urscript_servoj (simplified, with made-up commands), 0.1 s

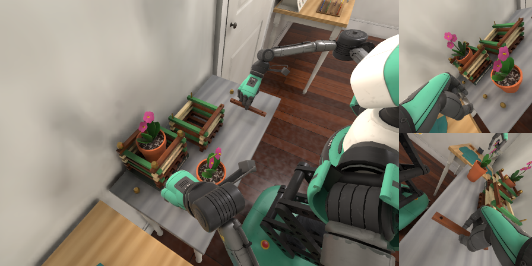R joints 97 60 -93 105 117 -61 -57, 469 -148 858, 0 0 -100, -4 100 0, 3, tips 15 34 124, 16 59 125, 6 44 66, -10 41 58, -21 40 53. L joints 149 113 -109 133 86 -85 12, 381 380 1002, 0 0 -100, -98 17 0, 11, tips 15 -28 124, 15 -66 126, 6 -43 74, -10 -40 66, -21 -39 60. Torso joints 188. Base. Camera 242 513 1514, 37 -49 -79, -80 -60 0
right: servoj([1.6958, 1.0550, -1.6221, 1.8310, 2.0424, -1.0646, -1.0008])
right: rq_move(248)
right: set_thumb([0.015, 0.034, 0.124])
right: set_index([0.016, 0.059, 0.125])
right: set_middle([0.006, 0.044, 0.066])
right: set_ring([-0.010, 0.041, 0.058])
right: set_little([-0.021, 0.040, 0.053])
left: servoj([2.6077, 1.9779, -1.9092, 2.3169, 1.5097, -1.4790, 0.2098])
left: rq_move(225)
left: set_thumb([0.015, -0.028, 0.124])
left: set_index([0.015, -0.066, 0.126])
left: set_middle([0.006, -0.043, 0.074])
left: set_ring([-0.010, -0.040, 0.066])
left: set_little([-0.021, -0.039, 0.060])
set_torso([0.188])
set_base([0.000, 0.000, 0.0000])

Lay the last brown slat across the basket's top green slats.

right: servoj([1.7822, 1.0997, -1.6031, 1.8996, 2.0208, -1.0635, -0.8058])
right: rq_move(255)
right: set_thumb([0.017, 0.051, 0.117])
right: set_index([0.019, 0.042, 0.118])
right: set_middle([0.006, 0.044, 0.064])
right: set_ring([-0.010, 0.042, 0.057])
right: set_little([-0.021, 0.041, 0.051])
left: servoj([2.6086, 1.9777, -1.9079, 2.3172, 1.5104, -1.4802, 0.2102])
left: rq_move(223)
left: set_thumb([0.015, -0.029, 0.124])
left: set_index([0.015, -0.065, 0.125])
set_base([0.000, 0.000, -0.0002])
